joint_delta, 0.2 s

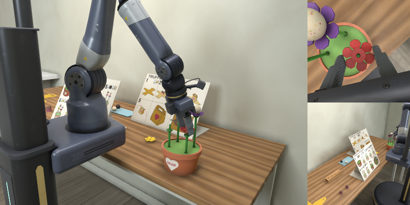R joints 69 24 119 31 25 114, 234 -313 180, 30 -16 -94, -48 -87 0, 50. Torso joints 575. Base. Camera -422 -689 475, 75 60 -27, 63 -78 2

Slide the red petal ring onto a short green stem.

R500513502518487481494 B500500500
